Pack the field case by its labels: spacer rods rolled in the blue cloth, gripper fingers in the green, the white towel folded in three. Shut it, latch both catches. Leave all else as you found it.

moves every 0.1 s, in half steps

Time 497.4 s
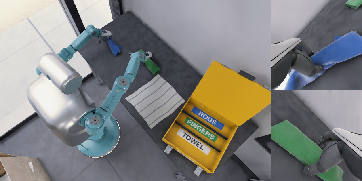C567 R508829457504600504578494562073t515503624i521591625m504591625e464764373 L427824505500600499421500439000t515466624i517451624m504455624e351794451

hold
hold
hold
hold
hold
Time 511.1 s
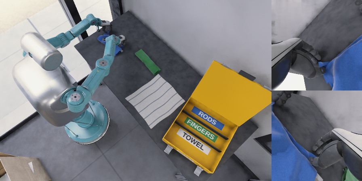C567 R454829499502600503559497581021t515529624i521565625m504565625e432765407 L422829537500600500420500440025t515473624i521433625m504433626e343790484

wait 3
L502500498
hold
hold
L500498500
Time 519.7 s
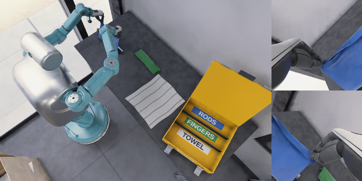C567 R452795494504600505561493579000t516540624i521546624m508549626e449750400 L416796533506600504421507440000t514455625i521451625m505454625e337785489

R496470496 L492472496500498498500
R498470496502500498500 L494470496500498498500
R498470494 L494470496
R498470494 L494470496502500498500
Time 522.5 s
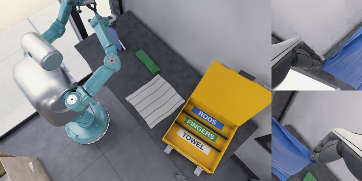C567 R448760488512598515561480577000t516540624i521546624m508549626e454733395 L410760529516598513423520439000t514455625i521451625m505454625e339773496

R492468492 L490470493502500496500
R492470492502500498500 L490470493502500496500
R492470492504500498500 L492470492
R492472494504500496500 L492470492502500498500
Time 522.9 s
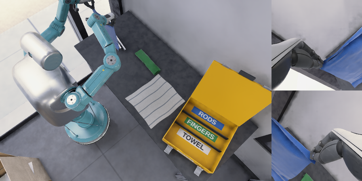C567 R447753487514597518561477576000t516540624i521546624m508549626e454730394 L408753527518597514424523440000t514455625i521451625m505454625e339770496

R494474494 L492476494502500498500
R494482496 L494482498502500498500
R498488496 L498486498502500498500
R500494498502500500500
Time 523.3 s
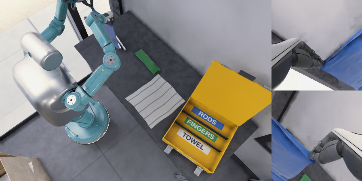C567 R446750486515597518561476576000t516540624i521546624m508549626e454728394 L407749526520597516424525440000t514455625i521451625m505454625e339768497

hold
hold
hold
hold
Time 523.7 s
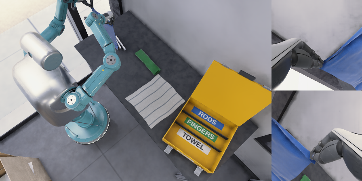C567 R446749486515597519561475575000t516540624i521546624m508549626e454728393 L407749526520597516424525440000t514455625i521451625m505454625e339768497

R500500500
hold
hold
hold
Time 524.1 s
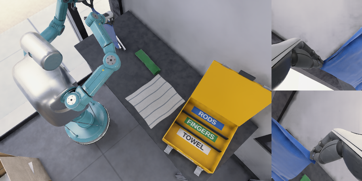C567 R446749486515597519561475575000t516540624i521546624m508549626e454728393 L407749526520597516424525440000t514455625i521451625m505454625e339768497

hold
hold
hold
hold
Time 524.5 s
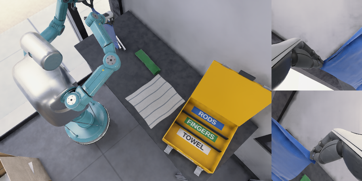C567 R446749486515597519561475575000t516540624i521546624m508549626e454728393 L407749526520597516424525440000t514455625i521451625m505454625e339768497

hold
hold
hold
hold
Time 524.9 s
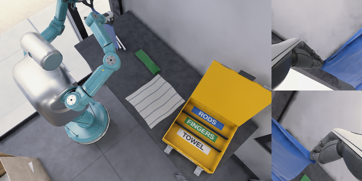C567 R446749486515597519561475575000t516540624i521546624m508549626e454728393 L407749526520597516424525440000t514455625i521451625m505454625e339768497

B499498499
B494490496
B485477490
B477466485
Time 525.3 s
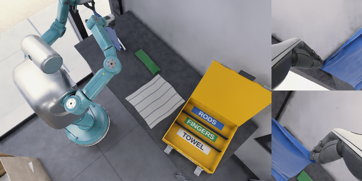C567 R450750477516597518563476574000t516540624i521546624m508549626e456728386 L412750518520597515423525442000t514455625i521451625m505454625e342768492

L501494490 B473459482
B473459482
B477465485
B485476490
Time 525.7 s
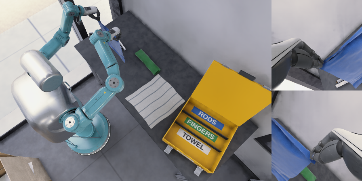C567 R458749450516597519566475571000t516540624i521546624m508549626e460728360 L422749493521597515420525446000t514455625i521451625m505454625e352768471

B494490496
hold
hold
hold
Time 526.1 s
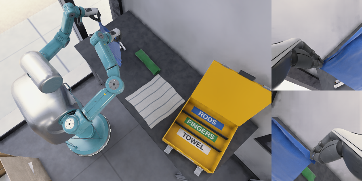C567 R458750450517597518566476571000t516540624i521546624m508549626e460728356 L423750493521597514420525446000t514455625i521451625m505454625e353768468

hold
hold
hold
hold
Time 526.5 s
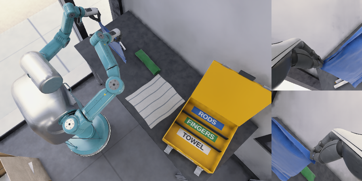C567 R459749449517597518566475571000t516540624i521546624m508549626e460728356 L423749493521597514420525446000t514455625i521451625m505454625e353768468

hold
hold
hold
hold
